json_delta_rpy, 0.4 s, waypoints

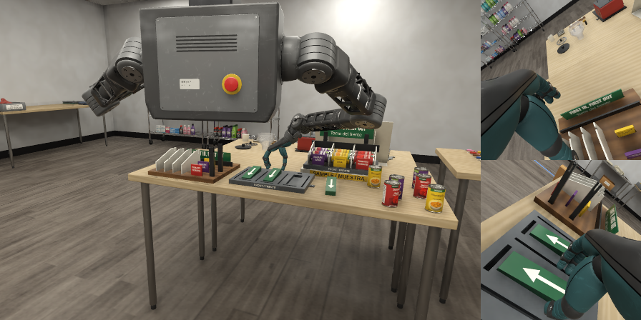R 538 -107 66, 0 0 -100, 15 99 0, 53, tips 15 13 124, 21 81 125, 4 81 125, -13 81 121. L 564 296 334, 0 0 -100, -100 0 0, 96, tips 15 12 123, 21 -106 124, 4 -106 125, -13 -107 122. Base. Camera -834 -244 431, 95 20 -24, 21 -98 0

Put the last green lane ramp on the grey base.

{"right": {"position": {"x": -37.9, "y": -158.1, "z": -7.1}, "rotation": {"roll": 0.1, "pitch": -0.1, "yaw": 2.8}, "thumb": {"thumb_x": 0.0, "thumb_y": -0.4, "thumb_z": 0.0}, "index": {"index_x": 0.0, "index_y": 0.1, "index_z": 0.0}, "middle": {"middle_x": 0.0, "middle_y": 0.2, "middle_z": 0.0}, "ring": {"ring_x": 0.0, "ring_y": 0.2, "ring_z": 0.0}}, "left": {"position": {"x": -0.3, "y": -0.3, "z": -0.3}}}
